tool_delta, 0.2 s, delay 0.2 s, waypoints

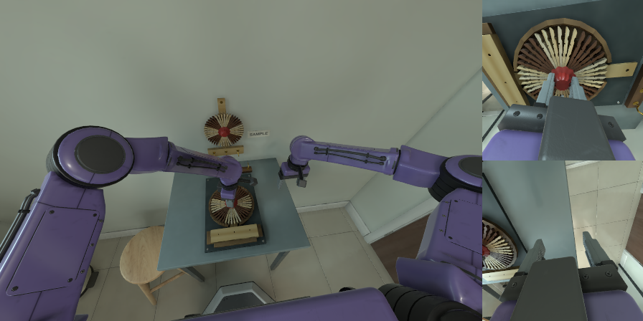R 203 569 392, 0 100 0, 99 0 14, 77. L -42 615 341, 0 100 0, 15 0 99, 32. Base. Camera 1461, 0 73 68, 100 0 0

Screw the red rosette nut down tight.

R500501500 L499500501500500589490 B500500500
